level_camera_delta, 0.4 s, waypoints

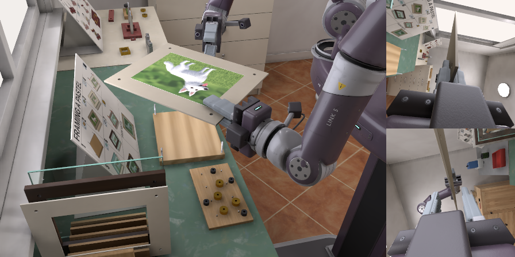R 43 417 853, -12 0 -99, 0 100 0, 44. L 40 417 605, -69 0 73, 0 -100 0, 8. Base. Camera 792, 0 62 79, 100 -1 0

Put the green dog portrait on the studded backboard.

R497502423499502500500 L500500500501500500492 B500500500
